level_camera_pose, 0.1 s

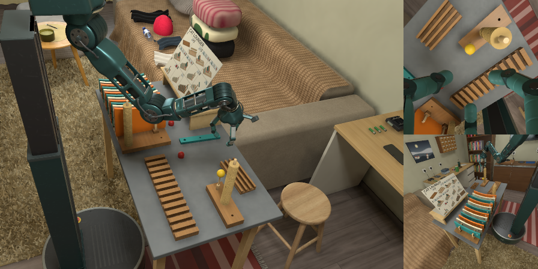R 200 907 1024, 0 100 0, -72 0 -69, 56, tips 0 -36 152, 32 18 152, -31 18 152. Base. Camera 2014, 8 66 75, 99 -11 0
R550727506500600500428500431056t500500500i500500500m500500500 B500500500

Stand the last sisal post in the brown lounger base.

R556729495500600500428500431056
